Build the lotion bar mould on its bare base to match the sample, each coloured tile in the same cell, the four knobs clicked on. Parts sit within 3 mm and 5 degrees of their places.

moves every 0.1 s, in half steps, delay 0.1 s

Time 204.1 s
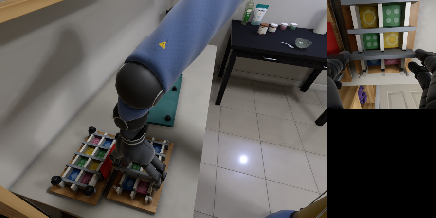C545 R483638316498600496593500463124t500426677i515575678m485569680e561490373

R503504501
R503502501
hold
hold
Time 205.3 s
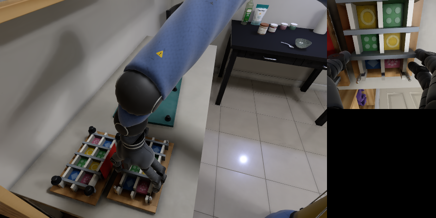C545 R483642316499600498593500463124t500426677i515575678m485569680e558493372

R504504500506500499500
R504502498
hold
hold
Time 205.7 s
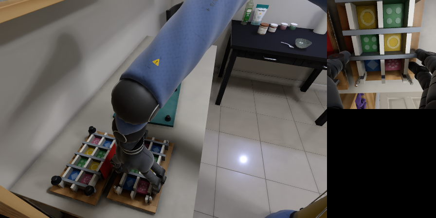C545 R483643316500600502593501463124t500426677i515575678m485569680e556494370

hold
Rt500504501i500493502
R503496501t500501500i500498500
Rt500499500i500501500m500501500
Rt500498500i500502500m500503500
Rt500497500i500503500m500504500
Rt500496500i500504500m500505500
Rt500494500i500504500m500507499
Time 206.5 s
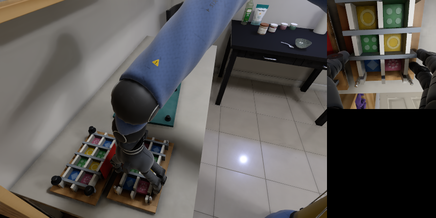C545 R483643316500600502593501463132t500422677i515579677m485573680e556494370

Rm500507499
Ri500500501
Rm500503499
hold
hold
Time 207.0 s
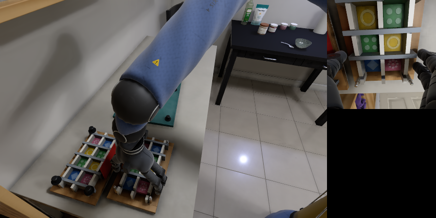C545 R483643316500600502593501463141t500417677i515581678m485580678e556494370

Rm500501500
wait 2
R503472501
R504444503
R504424513
R503418530t500499500i500501500m500501500
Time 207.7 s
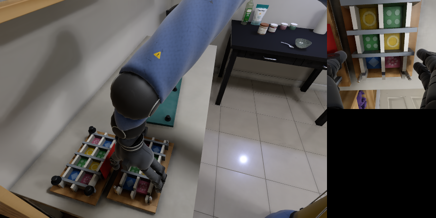C545 R483636317500600502593501463141t500417677i515581678m485581678e560487371

R502436555
R501460575
R500482593499498498500
R502494601
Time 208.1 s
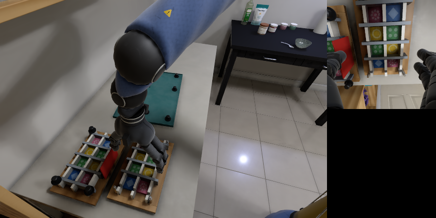C545 R483624330500600502593501463143t500416677i515582678m485582678e569479374

R501498604
R503498603501498502500
R503500603
R503500603500498500500
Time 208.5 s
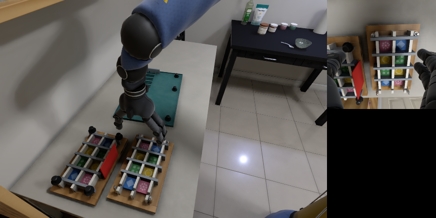C545 R483625351500600501593500464143t500416677i515582678m485582678e574477378

R504500605
R502500601
R501500604501498502500
R503500603
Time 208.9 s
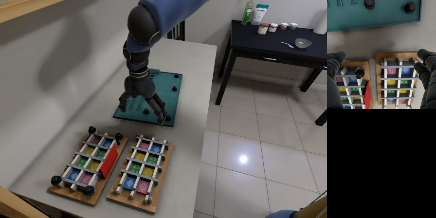C545 R483625374501600501594500465143t500416677i515582678m485582678e578476381

R502500601
R503500603
R503500603501498502500
R502502601
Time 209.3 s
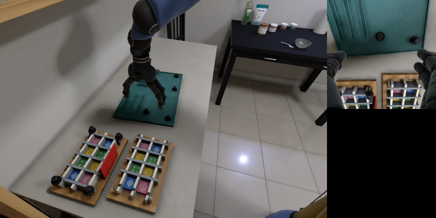C545 R483626400500600500594500466143t500416677i515582678m485582678e580478385

R503502603
R502500601500498500500
R500498602
R500500602
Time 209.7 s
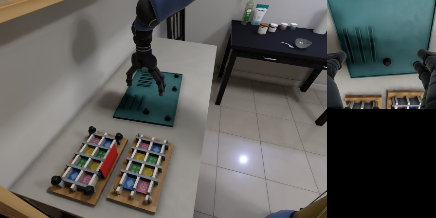C545 R483627420501600500595499468143t500416677i515582678m485582678e579482386

R502502601503498501500
R501500604
R503500603
R503500603501498502500
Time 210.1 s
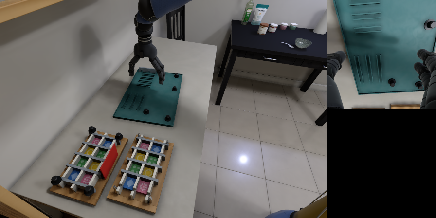C545 R483628443501600500595499469143t500416677i515582678m485582678e576490389

R502502601
R502500601
R500500602
R501502599503498501500
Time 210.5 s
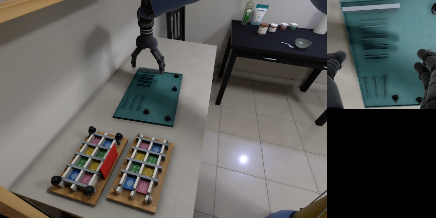C545 R483628467501600499595499470143t500416677i515582678m485582678e572503392

R502508579
R502512559
R503518534
R504526513
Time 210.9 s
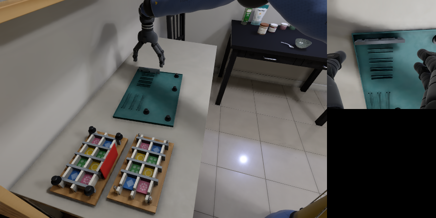C545 R483630486501600499596499471143t500416677i515582678m485582678e568522396

R504522500
R505508496
hold
hold
